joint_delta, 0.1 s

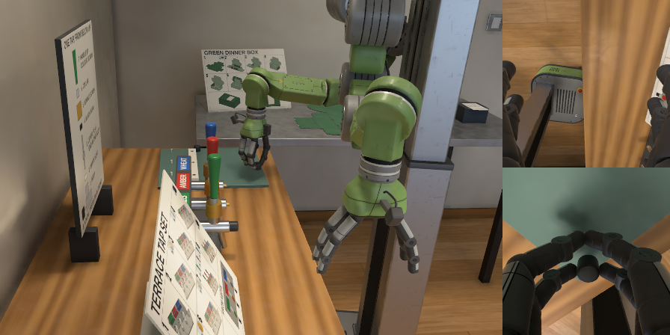R joints -13 -57 76 79 139 119 -87, 333 -144 62, 2 -1 -100, -51 -86 0, 0, tips 18 -7 146, 18 5 147, -18 20 146, -18 -17 146. L joints 85 -21 88 49 112 157 -146, 114 596 208, 0 0 -100, 99 13 0, 126, tips 18 74 147, 18 -74 147, -18 -74 147, -18 74 147. Torso joints 761. Base. Camera 278 1280 648, 4 -92 -39, -100 -6 4

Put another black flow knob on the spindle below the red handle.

R371481467565465441615500t500503499i500495498m500496498r500504498 B500500500
